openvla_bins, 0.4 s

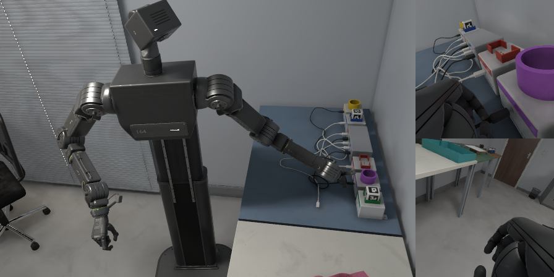R -338 383 1324, 42 78 46, -22 58 -78, 10, tips 14 23 91, 14 56 92, 5 37 62, -8 34 55, -18 33 50. L 591 195 1569, 51 75 43, -20 59 -78, 0, tips 13 -32 89, 16 -44 92, 6 -37 56, -8 -33 51, -18 -33 45. Base. Camera 1152, -9 -81 -58

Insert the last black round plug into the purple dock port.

128 128 128 128 128 128 33 128 128 128 128 128 128 128 128 128 128 128 128 128 128 128 133 128 127 128 128 128 0 128 128 128 128 128 128 128 128 126 128 128 126 128 127 127 128 128 128
